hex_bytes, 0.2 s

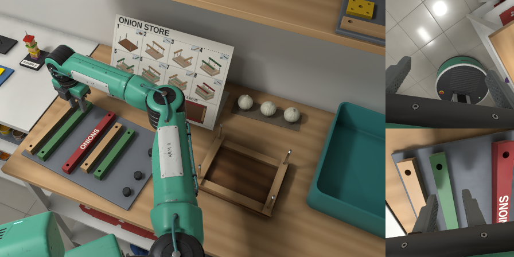R -365 982 790, 1 100 -1, 89 -1 -46, 36. L -703 849 521, 0 100 0, 91 0 40, 110. Base. Camera 1060, 2 81 58, 100 -2 0

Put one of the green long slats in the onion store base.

7EF78486A800800800AC58007F9802800800800000800800800
